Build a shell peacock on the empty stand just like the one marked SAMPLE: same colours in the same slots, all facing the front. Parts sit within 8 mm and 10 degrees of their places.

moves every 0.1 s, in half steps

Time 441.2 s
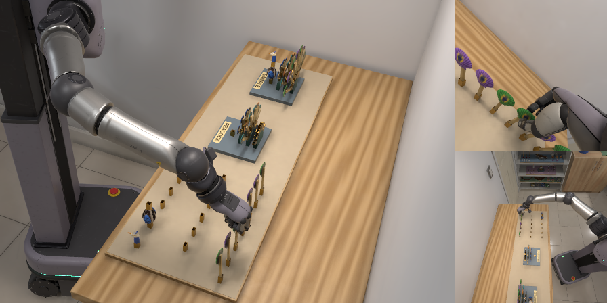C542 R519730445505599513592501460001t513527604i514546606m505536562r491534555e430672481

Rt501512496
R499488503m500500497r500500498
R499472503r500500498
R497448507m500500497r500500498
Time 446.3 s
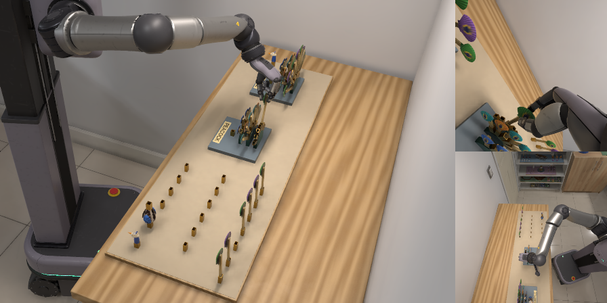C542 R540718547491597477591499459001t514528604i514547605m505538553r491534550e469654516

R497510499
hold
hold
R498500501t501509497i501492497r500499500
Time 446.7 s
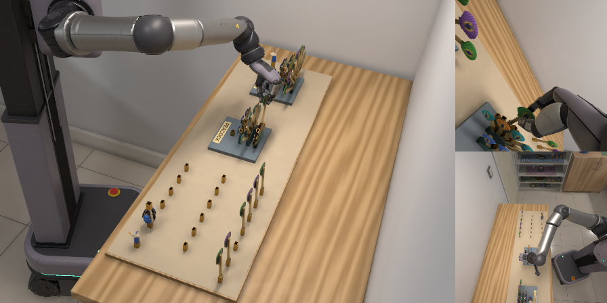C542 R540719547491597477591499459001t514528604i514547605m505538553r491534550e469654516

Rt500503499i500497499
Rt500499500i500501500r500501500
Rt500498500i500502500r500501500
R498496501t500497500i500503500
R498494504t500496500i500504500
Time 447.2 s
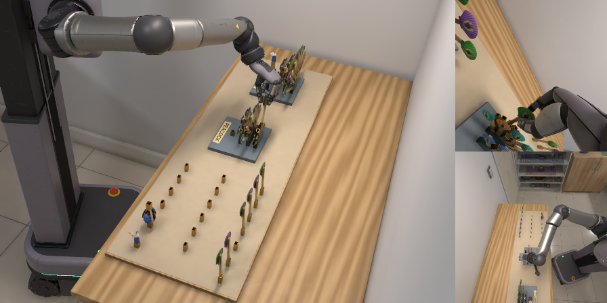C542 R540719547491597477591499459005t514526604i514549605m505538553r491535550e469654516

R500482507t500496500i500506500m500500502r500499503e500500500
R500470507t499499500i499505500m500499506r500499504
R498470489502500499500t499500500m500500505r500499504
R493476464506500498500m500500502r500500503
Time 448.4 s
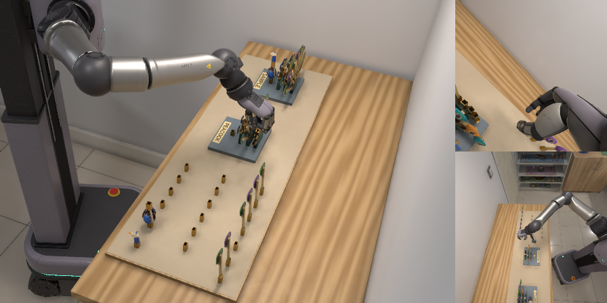C542 R533715509503599511591501460010t513523604i513555605m505537562r491534555e440664486

R473508376532500486500
R474510375532500486500
R474512375532500486500
R474514378533500488500
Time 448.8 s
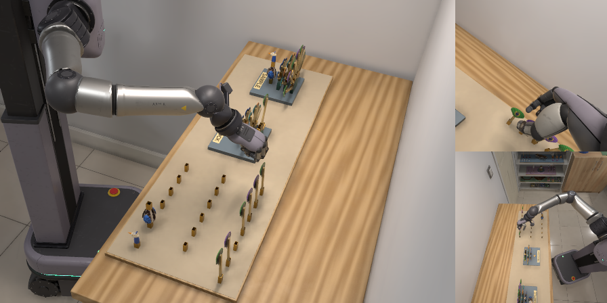C542 R529717487511594531592502460010t513523604i513555605m505537562r491534555e427670481

R474518378533500488500
R475518380533500488500
R478520387528502488500
R480522402522500490500
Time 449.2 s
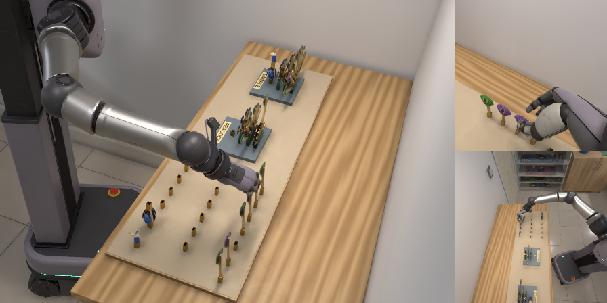C542 R524721466518585550592504460010t513523604i513555605m505537562r491534555e426673480

R487530427513500491500
R493536454
R498540482
R501538502
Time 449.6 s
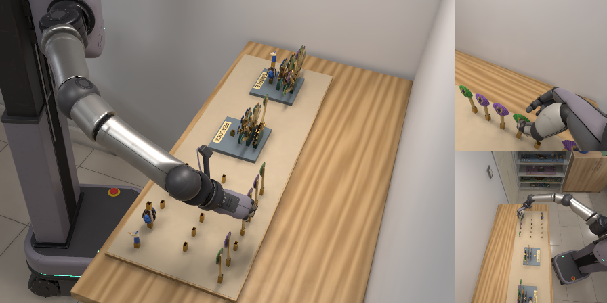C542 R523727455521581555592503461010t513523604i513555605m505537562r491534555e433676482

R503526508
hold
hold
hold
Rt500503500i500496500
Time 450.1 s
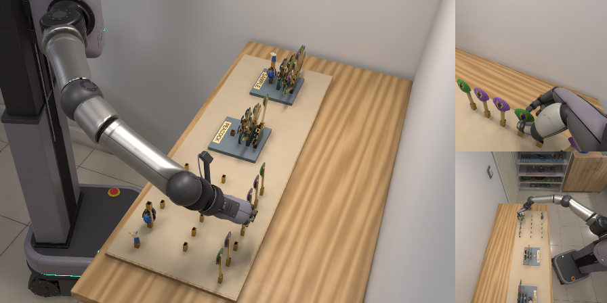C542 R523731456521581555592502461010t513523604i513555605m505537562r491534555e434677483

R498496504t500504500i500495500
Rt500504500i501495500
Rt500504500i501494500
Rt500504500i501495500
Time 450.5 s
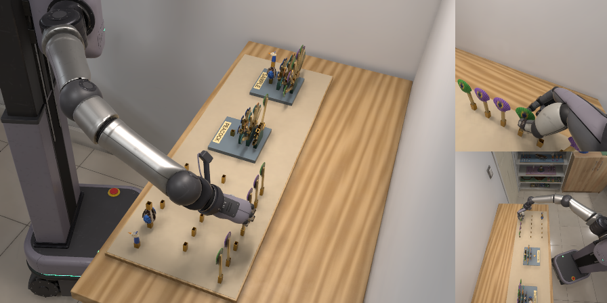C542 R523730456521581555592502461003t513528604i513550606m505537562r491534555e434677482

Ri501494500
Rt500502499i500496498
Rt501507498i501492497m500500499r500500499
Rt501512496i502489495m500500497r500500497
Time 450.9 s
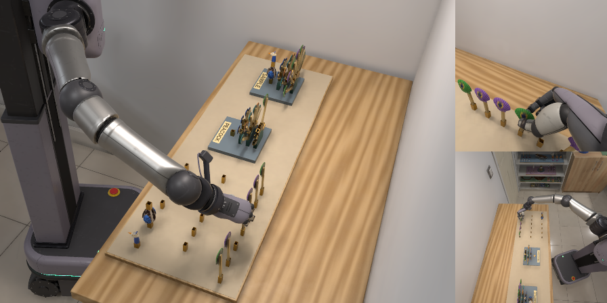C542 R523730456521581555592502461002t513528604i513547605m505537562r491534555e434677482

Ri502490496
Rt501512496i502489496m500500497
Rm500500497r500500498
Rr500500498
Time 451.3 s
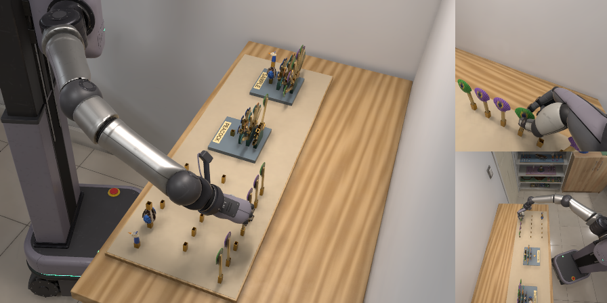C542 R523730456521581555592503461000t513529604i514547605m506537558r491534552e434677482

hold
Rm500500498r500501498
hold
R499496503
R499482503m500500498r500501498
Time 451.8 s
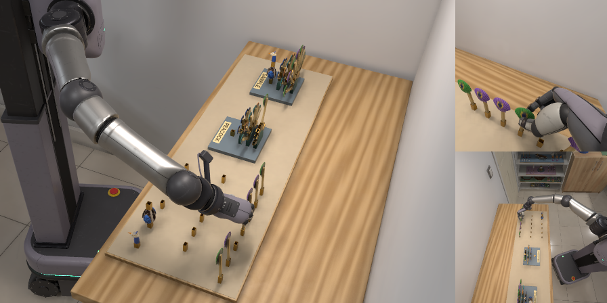C542 R523730456521581555592503461000t513529604i515547606m506537555r491535549e434677482

R501462504
R503436508498500501500
R513418516494500502500
R536416539484500506500
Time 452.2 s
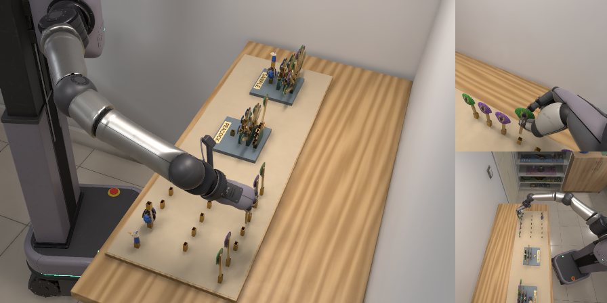C542 R525719457521582553592502461000t513529604i515547606m506537554r491536547e432673482

R560426561477500508500e522470507
R582444583472500512500
R588462593467500512500
R588478603466500513500
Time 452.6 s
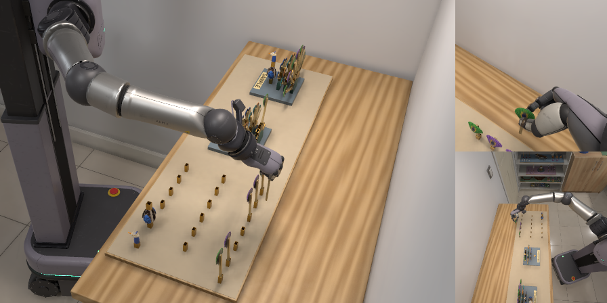C542 R539710471514592537592502460000t513529604i515547606m506537554r491536547e438667485

R581488607466500513500
R576496613466500513500t503511497m500501499r500501499
R569502618465500512500e576460563
R558508623465500512500e577466569
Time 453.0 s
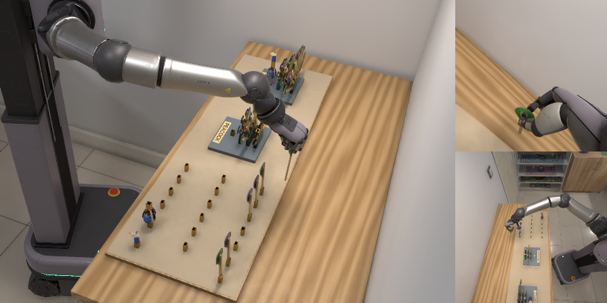C542 R552710491506599516592501460001t514529604i515547606m506538553r491536547e452658494

R548512626465500512500e574468578
R539514630464500514500e571472588
R530516631464500514500
R518520635466500513500
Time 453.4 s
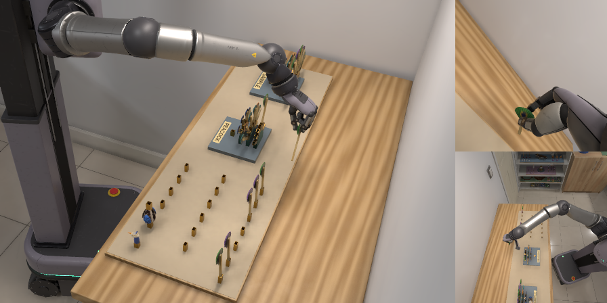C542 R559713511498600496592501460001t514529604i515547606m506538553r491536546e465653510

R508524634465500512500
R500524633466500511500e548498605
R492524633467500512500e542508606
R484526631468500514500e536516608
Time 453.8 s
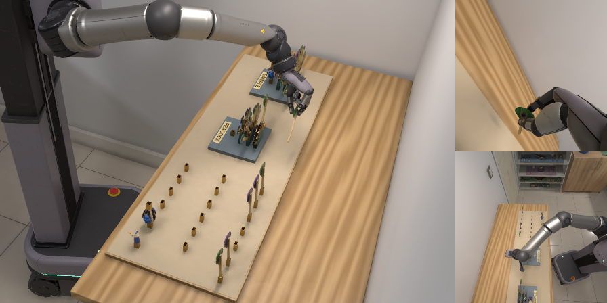C542 R559718537489596472592499460001t514529604i515547606m506538553r491536546e474652529

R477528631470500513500e531522611
R471530630471500510500e523528610
R467530623475500509500
R467530609483500507500
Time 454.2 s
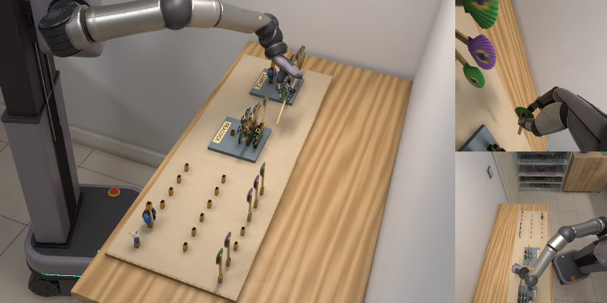C542 R554724559483588456592498460001t514529604i515547606m506538553r491536546e479656549

R469528590489500505500
R476528557
R481528529
R487520509
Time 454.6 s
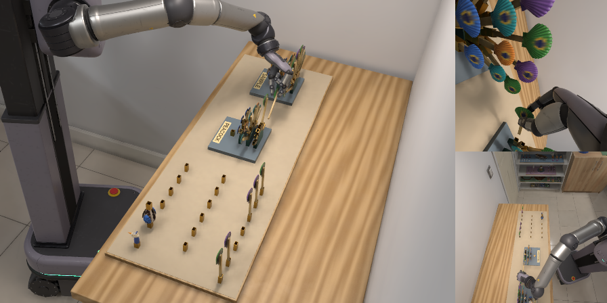C542 R550729569481586453592498460001t514529604i515547606m506538553r491536546e479660558

hold
hold
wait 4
R499498498
hold
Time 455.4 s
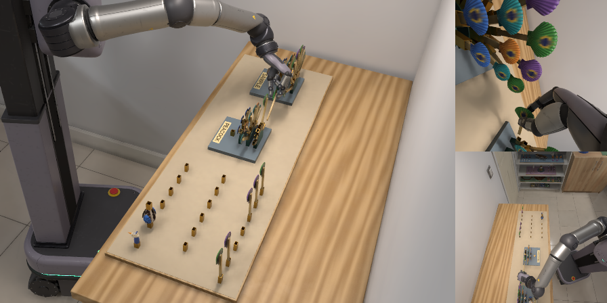C542 R550730569481587453592498460001t514529604i515547606m506538553r491536546e479661558

hold
R498498501
hold
hold
Rt501511496r500499502
hold
hold
Rr500499501
hold
Rr500499501
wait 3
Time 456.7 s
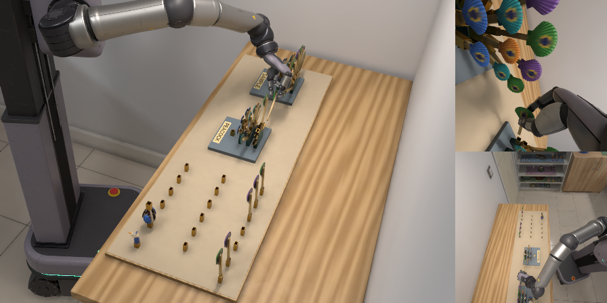C542 R550730569481587453592498460001t514529604i515547606m506538553r491534549e479661558

R492498496
R487498492
R486500486
R487502484
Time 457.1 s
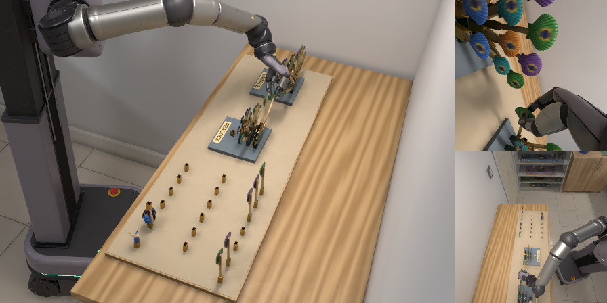C542 R548730567481587453592498460001t514529604i515547606m506538553r491534549e479659557

R490504485
R492506484
R492508481e501500480
R491510479
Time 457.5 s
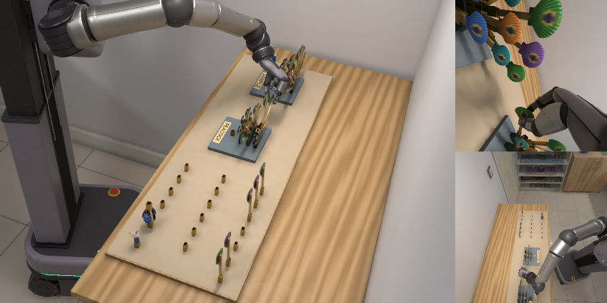C542 R547731564482587453592498460001t514529604i515547606m506538553r491534549e479658554

R491510482
R492506484
R494504492
hold
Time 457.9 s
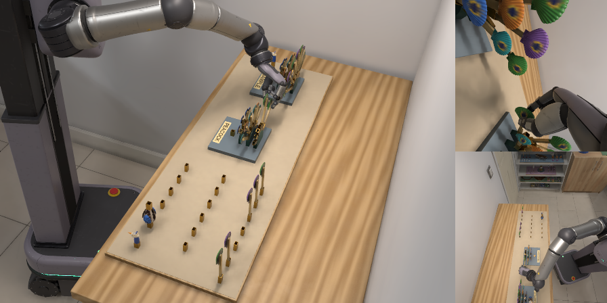C542 R546733561481587453592498460001t514529604i515547606m506538553r491534549e479657551

hold
hold
R497498499t501508497i501491497r500499501
Rt500503499i500497499r500499500
R497498499t500499500i500501500r500501500
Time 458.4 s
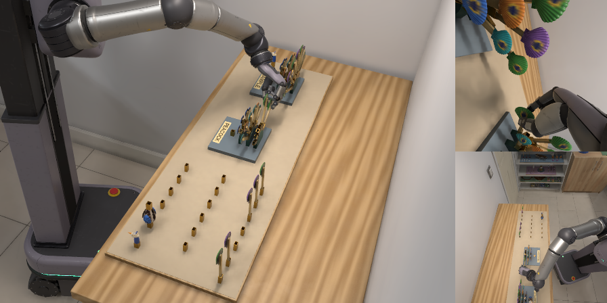C542 R546733561481587453592498460001t514529604i515548606m506538553r491534550e479657551

Rt500498500i500502500r500501499
R498498501t500497500i500503500
R501494504t500496500i500504500
R503484515t500496500i499506500m500499504r500499503
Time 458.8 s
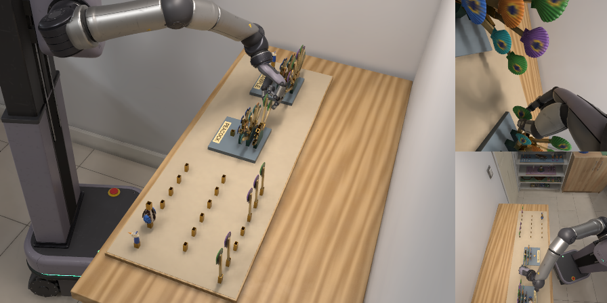C542 R546733561481587453592498460006t514526604i514551606m506538553r491535549e479657551

R508472526t499498500m500498506r500499505
R513450530503500498500m500498506
R512430521505500497500m500500505r500500503
R504414488511500495500i499500499m500501504r500500502e484448462
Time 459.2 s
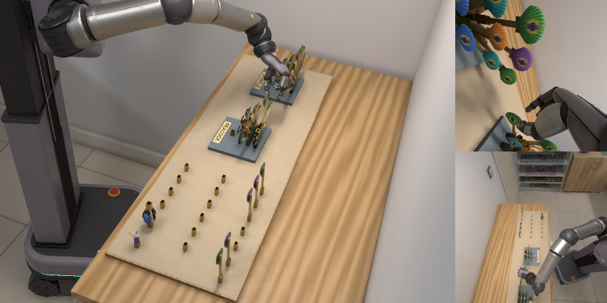C542 R548725565482587455592498460010t513524604i514556606m506536559r491534554e478655553

R493410447517500493500m500500502
R485416409522500493500i499500500m500500502
R477428390525500491500
R473442381525500491500e439452370
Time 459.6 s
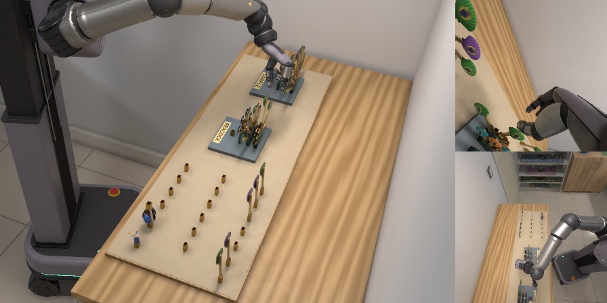C542 R547712555486592464592499460010t513524604i513556605m506536562r491533555e472642537

R471454377527500489500e434470369
R469466374527500489500e428488370
R468474372527500489500e422502376
R468484372525500491500e421518385
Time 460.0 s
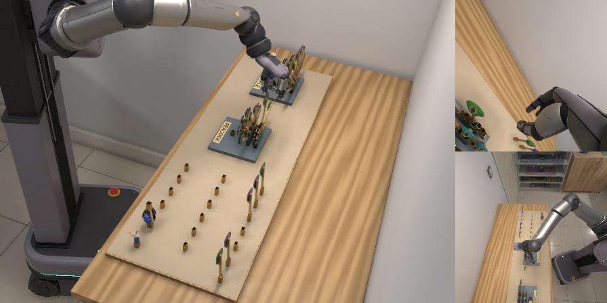C542 R542704529493598482592499460010t513524604i512556606m506536562r491533555e458638513

R469492371525500491500e419532393
R469500371527500489500e418544403
R468508370527500489500e419556412
R467516371527502489500e423564424
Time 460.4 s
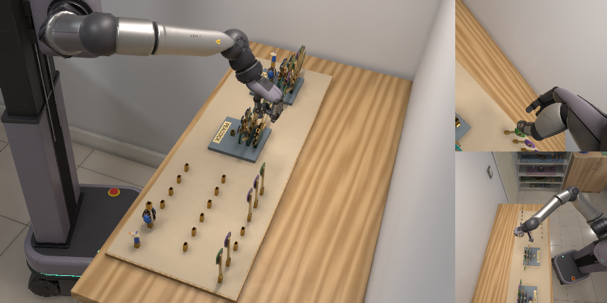C542 R536704506500600499592500460010t513524604i512556606m506536562r491533555e444645494

R468524372525502491500e431570436
R470532376525500491500
R469542379525500491500
R471554385522500490500
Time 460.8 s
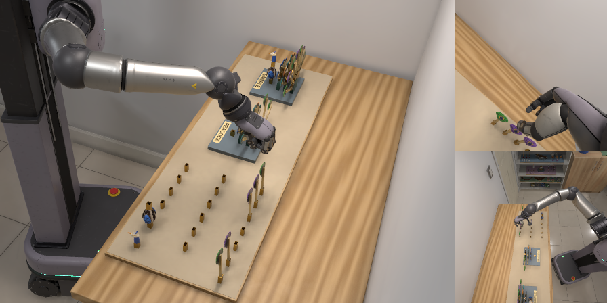C542 R531709483506599516592501460010t513524604i512556606m506536562r491533555e432658484

R475566394519500492500
R481574421513500494500
R489578452
R495570482
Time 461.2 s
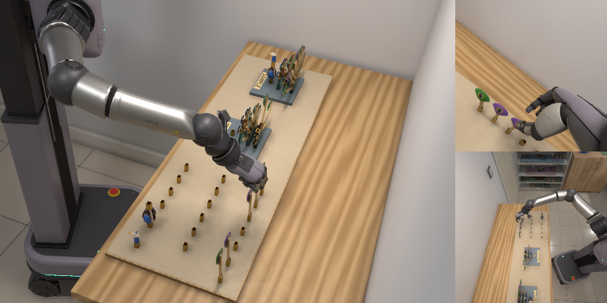C542 R528722468509596526592502460010t513524604i512556606m506536562r491533555e430665482

R499556498500500500500
R501532504
hold
hold
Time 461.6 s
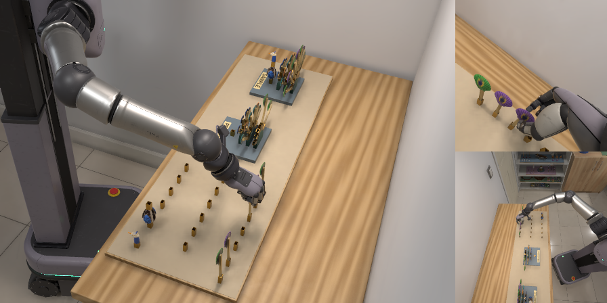C542 R528730467509596526592502460010t513524604i512556606m506536562r491533555e432667482

hold
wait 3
R501498504
hold
hold
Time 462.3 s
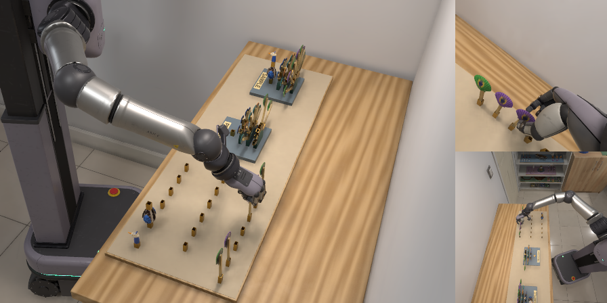C542 R528730468509596526592502460010t513524604i512556606m506536562r491533555e432667482

hold
Rt500504500i501495500
Ri501494500
Rt500504500i501494500
Rt500504500i501494500
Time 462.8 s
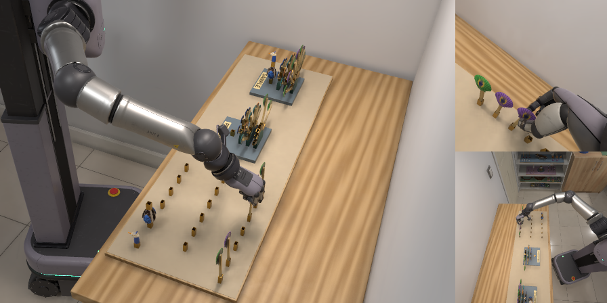C542 R528730468509596526592502460003t513527604i514550606m506536563r491533555e432667482

Rt500504500i501494500
Rt500501500i500496500
Rt500504499i500495498m500500499
Rt501509497i501491496m500500497r500500498
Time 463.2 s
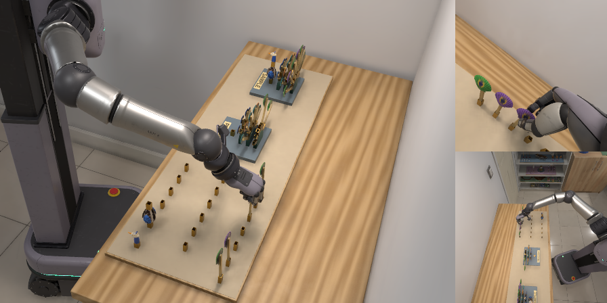C542 R528730468509596526592502460002t513528605i513547606m506536562r491533555e432667482

R499496503t501512496i502489495
R499482503m500500497r500500497
R499466503t501512496i502488496m500500497
R507450507r500500498
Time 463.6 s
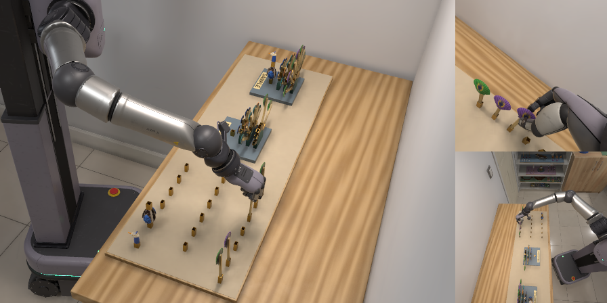C542 R528728468510596526592502460000t513529604i514547605m506537559r491534552e432666482

R517444515497500499500m500500497r500500498
R544450533492500503500
R569462550487500506500m500500497r500500498e567466535
R588474566481500508500
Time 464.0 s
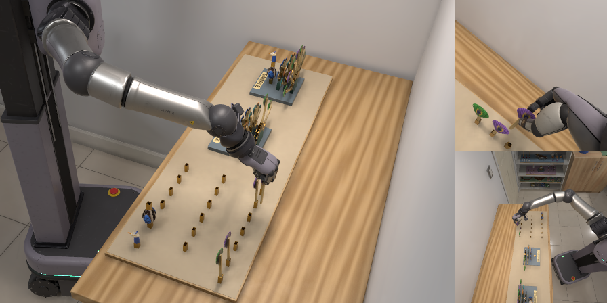C542 R537718473507598521592502460000t513529604i514547606m506537555r491534550e438661485

R594480576477500508500m500500498r500501498
R594482586475500509500
R587484594472500509500
R576486603471500510500m500501499r500501499
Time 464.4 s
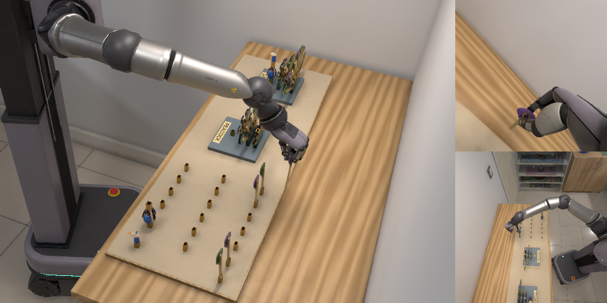C542 R553716488501600505592501460000t513529604i514547606m506537554r491535548e456655499

R566488610471500510500
R550488618471502510500e567488597
R537490624471502510500
R518492628471500510500
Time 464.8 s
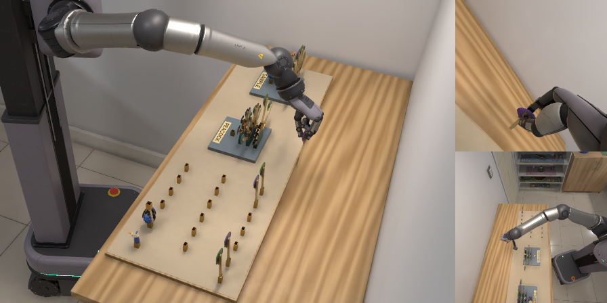C542 R562714509494599486591500459001t513529604i514547606m506538553r491535548e469652517

R505494629471500510500
R490496629473500511500
R479498627475500509500e518484584
R468498625475500509500e510484580
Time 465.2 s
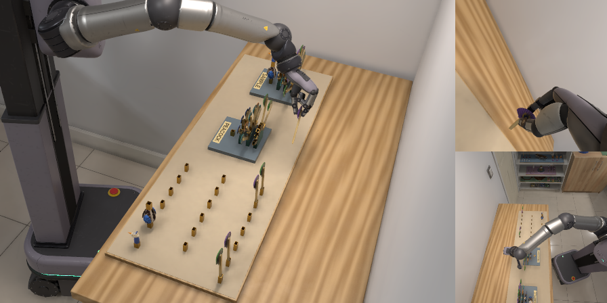C542 R561714532488595470591499459001t513529604i514547606m506538553r491535548e474649534

R460500623477500508500e506484578
R455500619479500509500
R452502612483500507500
R453506599487500506500
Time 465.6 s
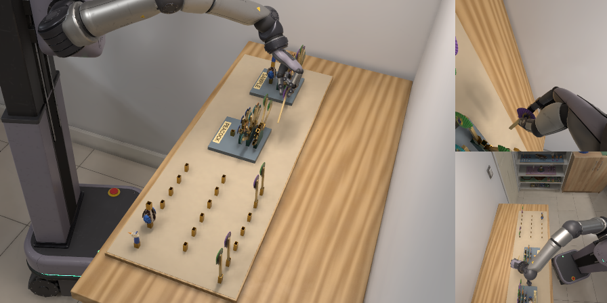C542 R554714550484590459591498460001t513529604i514547606m506538553r491535548e475646548

R456508582
R466514554
R476520528
R488516511
